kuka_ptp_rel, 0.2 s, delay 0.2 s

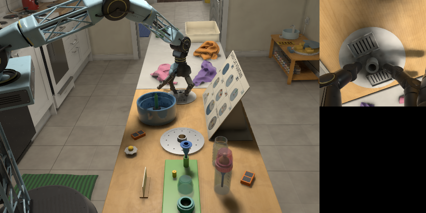R joints 2 70 23 66 -29 50 -103, 890 138 35, -1 0 -100, -63 78 0, 47, tips 0 -36 176, 30 123 158, 0 34 178, -30 122 159. Torso joints 587. Base. Camera 317 -1201 804, 27 82 -51, 94 -34 -5

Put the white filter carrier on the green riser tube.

GRIP(33.0)
SET_thumb({thumb_x 0.0, thumb_y 7.2, thumb_z 0.0})
SET_middle({middle_x 0.0, middle_y -7.3, middle_z 0.0})
SET_ring({ring_x 0.0, ring_y -1.4, ring_z 1.4})
